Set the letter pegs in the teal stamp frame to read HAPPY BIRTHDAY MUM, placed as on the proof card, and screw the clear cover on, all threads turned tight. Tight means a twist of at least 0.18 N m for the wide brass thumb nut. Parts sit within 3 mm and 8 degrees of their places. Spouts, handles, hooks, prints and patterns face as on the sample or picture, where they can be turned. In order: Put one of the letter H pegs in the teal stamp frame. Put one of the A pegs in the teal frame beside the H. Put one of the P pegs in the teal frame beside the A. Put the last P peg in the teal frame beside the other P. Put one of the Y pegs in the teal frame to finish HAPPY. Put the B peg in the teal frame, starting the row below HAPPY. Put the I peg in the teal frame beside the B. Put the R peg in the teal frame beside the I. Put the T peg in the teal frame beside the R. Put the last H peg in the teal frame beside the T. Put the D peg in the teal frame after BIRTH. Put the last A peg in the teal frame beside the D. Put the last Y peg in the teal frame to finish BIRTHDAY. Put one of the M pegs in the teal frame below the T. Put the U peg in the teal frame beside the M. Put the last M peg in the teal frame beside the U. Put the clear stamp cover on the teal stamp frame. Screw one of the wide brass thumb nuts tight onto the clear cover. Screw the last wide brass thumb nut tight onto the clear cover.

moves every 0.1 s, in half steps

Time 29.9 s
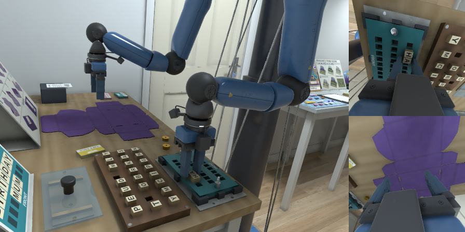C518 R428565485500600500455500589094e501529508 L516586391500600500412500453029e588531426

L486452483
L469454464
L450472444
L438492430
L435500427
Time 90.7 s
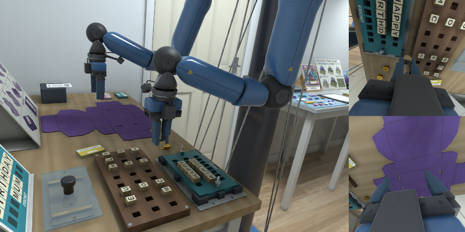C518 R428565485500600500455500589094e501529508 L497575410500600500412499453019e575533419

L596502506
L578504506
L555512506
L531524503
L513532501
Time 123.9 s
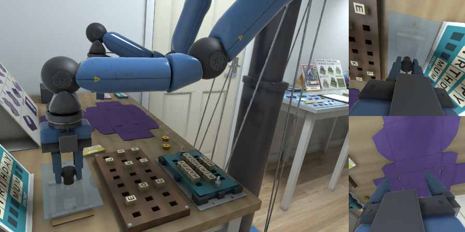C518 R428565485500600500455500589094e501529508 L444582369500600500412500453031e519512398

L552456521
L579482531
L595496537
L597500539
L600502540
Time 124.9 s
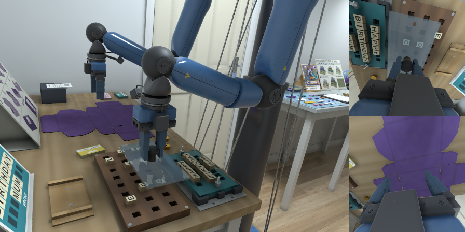C518 R428565485500600500455500589094e501529508 L492574388500600500412500453031e566532416

L598500541
L597500539
L591502536
L582502532
L559508523
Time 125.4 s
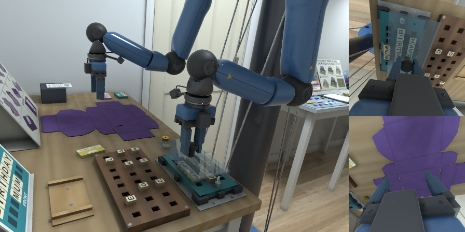C518 R428565485500600500455500589094e501529508 L518575399500600500412500453031e592530425

L534512515
L514510507
hold
hold
hold
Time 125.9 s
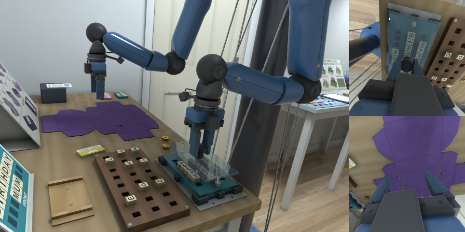C518 R428565485500600500455500589094e501529508 L522577401500600500412500453031e597529427

hold
hold
hold
hold
L500506500
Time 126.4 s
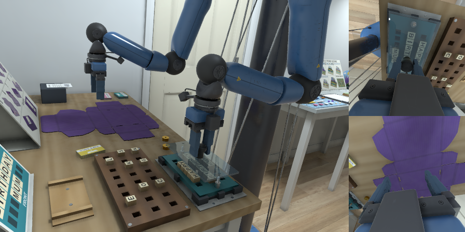C518 R428565485500600500455500589094e501529508 L522577401500600500412500453031e597529427

L500514500
L500516500
L502514500
L502514500
L500514500500500500515
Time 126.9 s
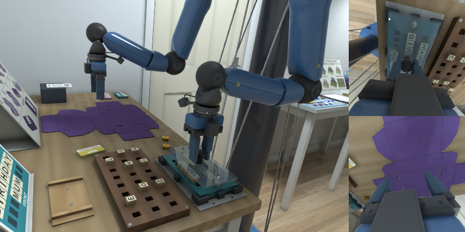C518 R428565485500600500455500589094e501529508 L522582400500600500412500453031e597529427

L500508500
hold
hold
L500500500
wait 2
L500476500
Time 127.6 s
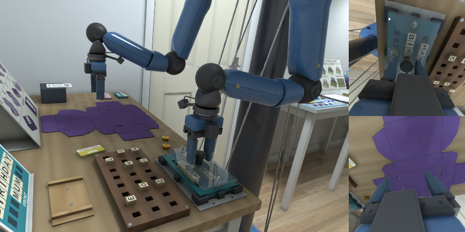C518 R428565485500600500455500589094e501529508 L522582400500600500412500453046e597529427

L497454505500500500496
L487450524500502500500
L476458547500506500500
L463480570500510500500
L453504587500512500500
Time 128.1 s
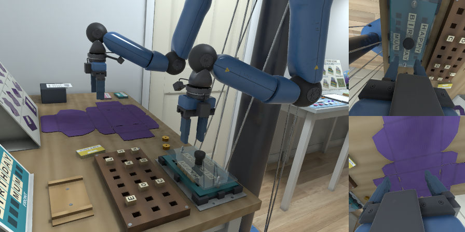C518 R428565485500600500455500589094e501529508 L516572412500600499409500458042e594530422

L448516594502512500500
L446518595502512500500
L449522590502512500500
L454528583502512500500
L466540564500508502500
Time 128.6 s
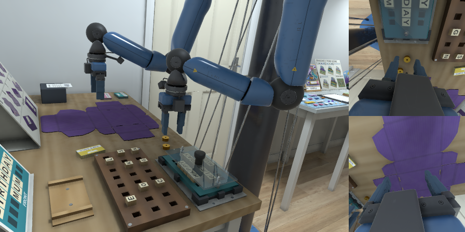C518 R428565485500600500455500589094e501529508 L502579436500600499405500469042e579532417

L478552544
L487554524
L494546510502500500500
L499528502
hold
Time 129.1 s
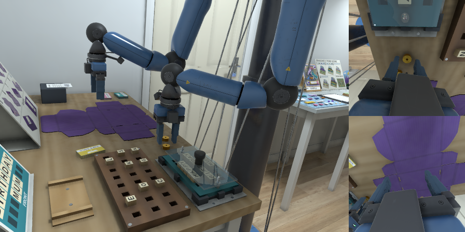C518 R428565485500600500455500589094e501529508 L500590441500600500405500469042e576533418

hold
hold
hold
L500508498
L499518496
L500522498
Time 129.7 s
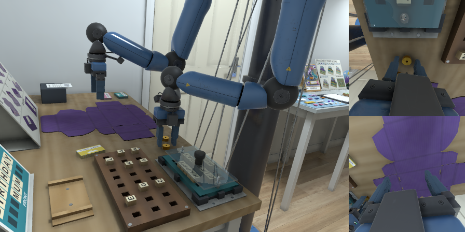C518 R428565485500600500455500589094e501529508 L500592441500600500405500469042e576533417

L500518500
L500510500
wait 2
L502500500500500500460
L502500500500500500460
L500500500500500500460
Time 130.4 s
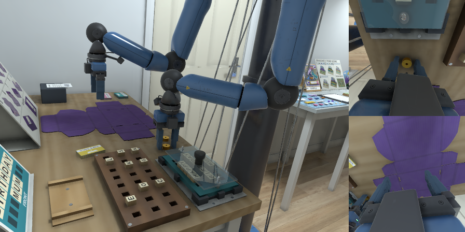C518 R428565485500600500455500589094e501529508 L500594440500600500405500469042e576533417

hold
hold
L500500500500500500473
L500496500
L500476500
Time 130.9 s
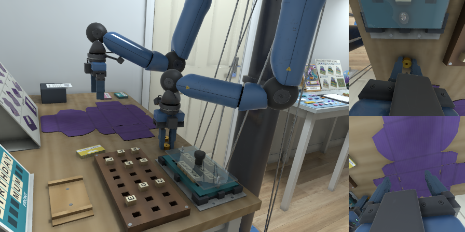C518 R428565485500600500455500589094e501529508 L500594440500600500405500469025e576533417

L501454498
L507436488500498500500
L516428474500494500500
L531434449500484500500
L543446430500474500500
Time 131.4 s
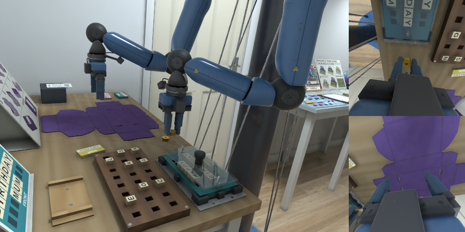C518 R428565485500600500455500589094e501529508 L504576432500600501408500461025e580532417

L546458425500472498500
L542468433498474499500
L528488452498482499500
L516506474498490500500
L507510488
